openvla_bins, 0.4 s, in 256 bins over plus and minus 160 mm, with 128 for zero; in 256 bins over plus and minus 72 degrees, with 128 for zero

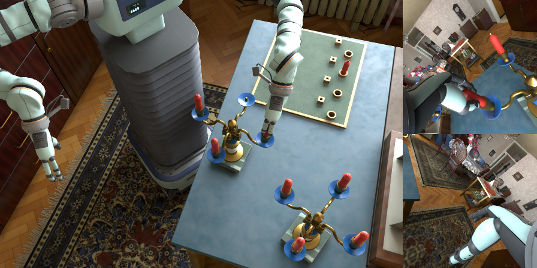R -386 76 1048, 6 50 86, 16 85 -50, 81, tips 12 -8 104, 17 86 105, 4 87 105. L 195 -20 1137, 1 54 84, 21 -82 53, 13, tips 13 -28 104, 21 -53 105, 5 -54 105. Base. Camera 1258, -6 -50 -87

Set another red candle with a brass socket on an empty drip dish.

128 128 128 128 128 128 255 128 128 128 128 128 128 128 128 128 128 128 128 128 128 128 63 129 132 128 128 123 128 128 123 128 128 128 128
